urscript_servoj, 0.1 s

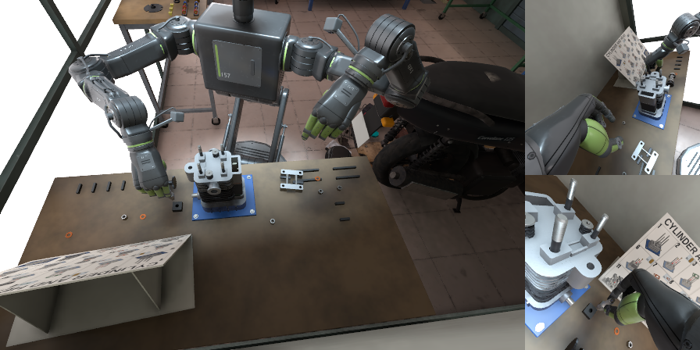R joints 87 34 -77 94 72 -68 26, 556 -67 909, 1 0 -100, 81 58 1, 0, tips 15 37 125, 16 57 126, 6 44 66, -9 40 59, -21 40 53. L joints 97 70 -52 108 105 -91 29, 404 273 1090, -8 -24 -97, -94 34 -1, 17, tips 15 -24 125, 15 -69 125, 6 -43 75, -10 -40 66, -21 -39 60. Torso joints 294. Base. Camera 822 246 1498, -54 -10 -83, -24 97 3
servoj([1.5227, 0.5854, -1.3357, 1.6395, 1.2623, -1.1888, 0.4499]) # right
rq_move(255) # right
set_thumb([0.015, 0.037, 0.125]) # right
set_index([0.016, 0.057, 0.126]) # right
set_middle([0.006, 0.044, 0.066]) # right
set_ring([-0.009, 0.040, 0.059]) # right
set_little([-0.021, 0.040, 0.053]) # right
servoj([1.6863, 1.2265, -0.9039, 1.8902, 1.8289, -1.5885, 0.5120]) # left
rq_move(209) # left
set_thumb([0.015, -0.024, 0.125]) # left
set_index([0.015, -0.069, 0.125]) # left
set_middle([0.006, -0.043, 0.075]) # left
set_ring([-0.010, -0.040, 0.066]) # left
set_little([-0.021, -0.039, 0.060]) # left
set_torso([0.294])
set_base([0.000, 0.000, 0.0000])

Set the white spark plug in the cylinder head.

servoj([1.6079, 0.5564, -1.2830, 1.5948, 1.3391, -1.2832, 0.4236]) # right
set_thumb([0.017, 0.055, 0.118]) # right
set_index([0.019, 0.039, 0.119]) # right
set_middle([0.006, 0.044, 0.064]) # right
set_ring([-0.010, 0.041, 0.058]) # right
set_little([-0.021, 0.041, 0.052]) # right
set_thumb([0.014, -0.025, 0.124]) # left
set_little([-0.022, -0.039, 0.059]) # left
set_base([0.000, 0.000, 0.0002])
